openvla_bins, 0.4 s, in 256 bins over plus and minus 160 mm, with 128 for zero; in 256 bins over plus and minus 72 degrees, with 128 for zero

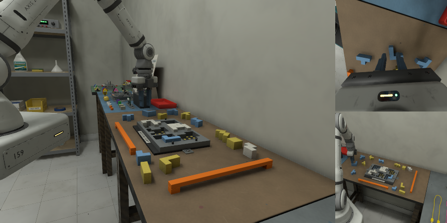R -102 -36 886, -1 97 22, 75 -14 65, 27. Camera 221, 2 -97 -22

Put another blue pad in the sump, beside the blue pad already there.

128 142 131 128 128 128 63
